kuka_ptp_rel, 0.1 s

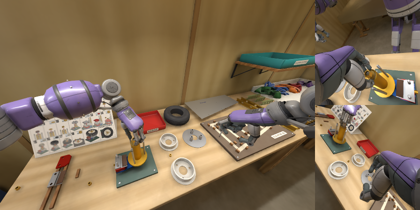R joints 92 84 -63 122 98 -61 -9, 419 -263 1067, 0 1 -100, 70 71 0, 20, tips 17 23 106, 17 71 107, 6 43 74, -10 40 66. L joints 107 42 -87 88 122 -81 -79, 456 111 1008, 0 0 -100, 53 85 0, 28, tips 14 -26 124, 24 -68 125, 6 -69 124, -10 -42 60. Torso joints 465. Base. Head 1 33. Camera 160 3 1373, 84 2 -54, 2 -100 0

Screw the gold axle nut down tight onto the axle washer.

R: PTP_REL {A1 0.01, A2 -0.03, A3 0.00, A4 0.05, A5 -0.06, A6 -0.02, A7 0.09}
R: GRIP(19.9)
L: PTP_REL {A1 0.27, A2 3.54, A3 -0.69, A4 5.36, A5 -4.52, A6 6.85, A7 12.24}
L: GRIP(28.3)
L: SET_ring({ring_x 0.0, ring_y 0.2, ring_z 1.0})
